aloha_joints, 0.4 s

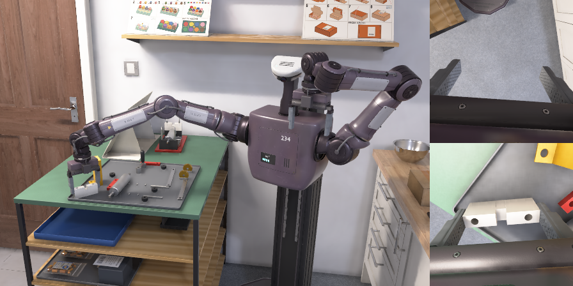R joints -59 137 -6 44 -35 65 34, 508 -662 39, 0 1 -100, -95 30 0, 96. L joints 8 146 29 111 82 115 -62, 259 164 384, 0 0 -100, 0 100 0, 110. Torso joints 631. Base. Camera 1506 655 779, -78 -53 -33, -57 82 2
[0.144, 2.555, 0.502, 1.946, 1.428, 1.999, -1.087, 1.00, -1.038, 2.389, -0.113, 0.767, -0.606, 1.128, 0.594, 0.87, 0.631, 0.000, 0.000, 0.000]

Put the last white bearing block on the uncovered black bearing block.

[0.144, 2.554, 0.502, 1.946, 1.427, 1.999, -1.087, 1.00, -1.016, 2.393, -0.125, 0.780, -0.616, 1.124, 0.587, 0.78, 0.631, 0.000, 0.000, 0.000]
